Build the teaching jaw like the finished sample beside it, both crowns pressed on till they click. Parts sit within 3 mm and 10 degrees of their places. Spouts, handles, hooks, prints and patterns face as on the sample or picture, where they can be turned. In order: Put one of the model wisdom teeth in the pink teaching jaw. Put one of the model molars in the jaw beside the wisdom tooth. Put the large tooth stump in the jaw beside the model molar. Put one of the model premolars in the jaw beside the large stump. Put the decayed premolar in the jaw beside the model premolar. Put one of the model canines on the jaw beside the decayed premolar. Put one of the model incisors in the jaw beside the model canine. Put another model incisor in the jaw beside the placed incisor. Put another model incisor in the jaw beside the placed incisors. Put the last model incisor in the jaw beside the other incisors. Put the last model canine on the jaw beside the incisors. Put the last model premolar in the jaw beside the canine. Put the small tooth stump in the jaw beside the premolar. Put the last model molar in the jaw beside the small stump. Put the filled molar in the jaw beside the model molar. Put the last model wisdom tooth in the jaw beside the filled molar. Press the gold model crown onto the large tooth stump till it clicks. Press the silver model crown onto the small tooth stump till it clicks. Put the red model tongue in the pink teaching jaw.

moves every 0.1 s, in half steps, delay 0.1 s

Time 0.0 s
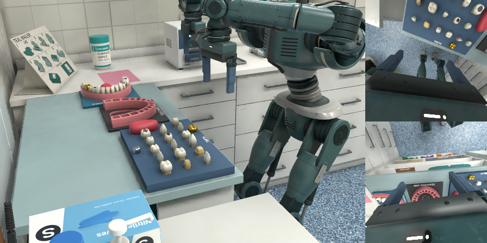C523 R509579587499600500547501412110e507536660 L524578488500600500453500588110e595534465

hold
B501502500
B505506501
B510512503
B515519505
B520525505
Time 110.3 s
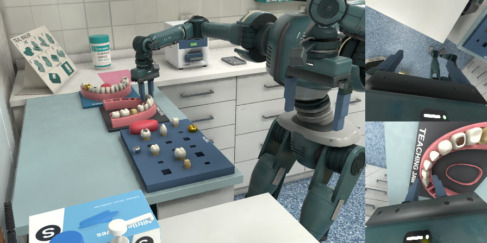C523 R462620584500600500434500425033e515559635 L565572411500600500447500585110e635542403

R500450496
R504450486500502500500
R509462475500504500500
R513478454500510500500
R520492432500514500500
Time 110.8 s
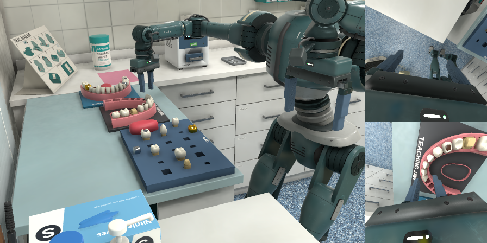C523 R463609580500600500432500426033e514558635 L565572411500600500447500585110e635542403

R526500410500518500500
R528500398499520498500
R530500392499520498500
R530500392500522500500e449484432
R531500391500522500500
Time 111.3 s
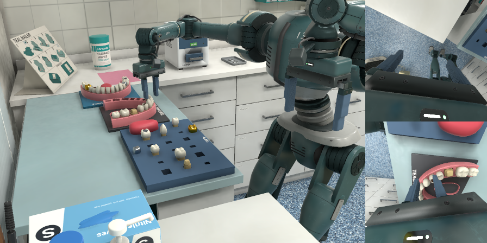C523 R469609555500600500421500439033e504557624 L565572411500600500447500585110e635542403

R531498394500522500500
R531500391500522500500
R531502391500522500500
R529504399500520500500
R527506408500520500500
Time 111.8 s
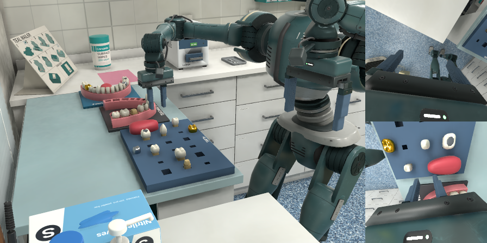C523 R477609527500600501410500455033e491554603 L565572411500600500447500585110e635542403

R520510425498516501500
R516516446498510501500
R510520469497506499500
R504520486
R500516496
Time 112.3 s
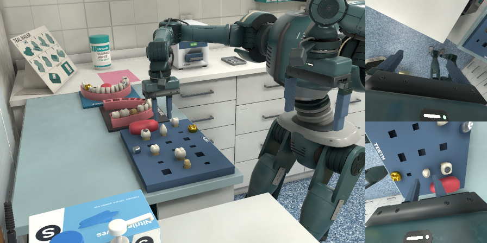C523 R482613512500600500406500465033e487555587 L565572411500600500447500585110e635542403

R500512500
R500508500e500496496
hold
hold
hold
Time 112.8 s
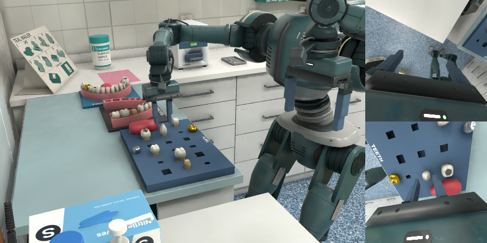C523 R482615512500600500406500465033e487555586 L565572411500600500447500585110e635542403

R498508501
R498516501
R500530500
R500540500
R500536500
R500524500
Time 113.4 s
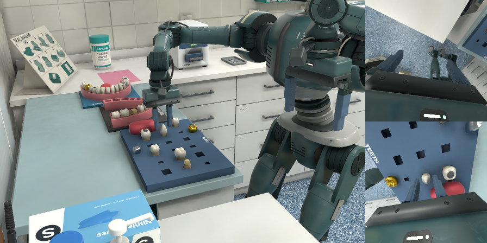C523 R482619512500600499406500465033e487558586 L565572411500600500447500585110e635542403

R500510500
hold
hold
R500500500501500502467
hold
hold
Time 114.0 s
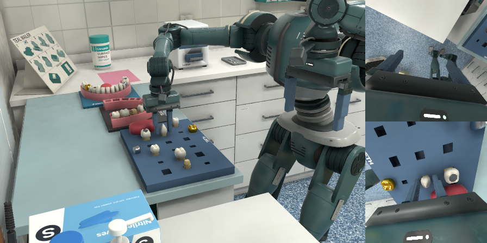C523 R481624512500600500406500465033e487559586 L565572411500600500447500585110e635542403

hold
hold
hold
R500496500
R500488500
R500470500
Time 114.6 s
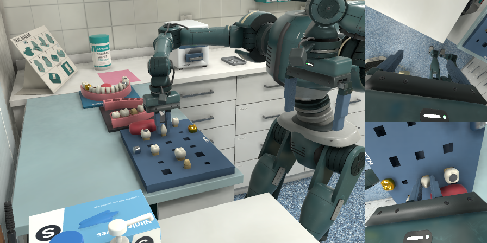C523 R482623512499600500406499465020e487559586 L565572411500600500447500585110e635542403

R500446500
R499424503
R498414508501498497500
R493424524501492497500
R485442547500486500500
